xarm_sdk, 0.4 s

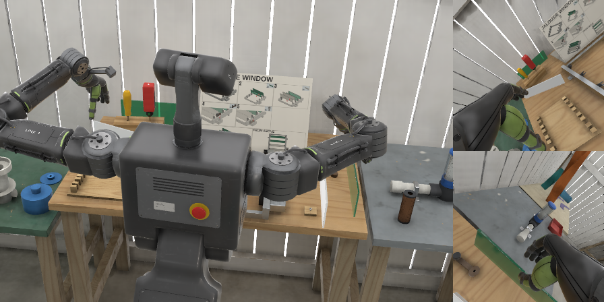R 589 -443 137, 1 0 -100, 25 -97 0, 32, tips 15 22 125, 21 70 126, 4 70 125, -12 71 122, -27 73 109. L 424 390 300, -1 0 -100, -100 1 1, 96, tips 15 12 123, 21 -106 124, 4 -106 125, -13 -107 122, -28 -104 102. Base. Camera -1086 -275 1134, 84 14 -52, 18 -98 3
right.set_servo_cartesian([588.6, -443.5, 136.7, -179.8, -0.4, 14.2])
right.set_gripper_position(287)
right.move_thumb(15.2, 22.5, 124.5)
right.move_index(20.9, 69.6, 125.7)
right.move_middle(4.1, 70.1, 125.4)
right.move_ring(-12.4, 70.6, 121.7)
right.move_little(-27.3, 73.4, 109.4)
left.set_servo_cartesian([424.1, 390.1, 299.8, 179.6, 0.1, -90.4])
left.set_gripper_position(850)
left.move_thumb(15.1, 12.0, 123.1)
left.move_index(21.1, -105.7, 124.2)
left.move_middle(4.0, -106.2, 125.3)
left.move_ring(-12.5, -106.9, 121.5)
left.move_little(-28.1, -104.4, 102.2)
base.move(0.0, 0.0, 0.0)

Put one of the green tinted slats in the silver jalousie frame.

right.set_servo_cartesian([588.5, -443.4, 130.7, -180.0, -0.5, 14.4])
right.set_gripper_position(263)
right.move_thumb(15.1, 24.1, 124.0)
right.move_index(20.9, 69.0, 125.6)
right.move_middle(4.1, 69.6, 124.9)
right.move_ring(-12.5, 70.7, 121.7)
right.move_little(-27.2, 72.0, 109.3)
left.set_servo_cartesian([424.0, 390.0, 300.0, 179.7, 0.1, -90.4])
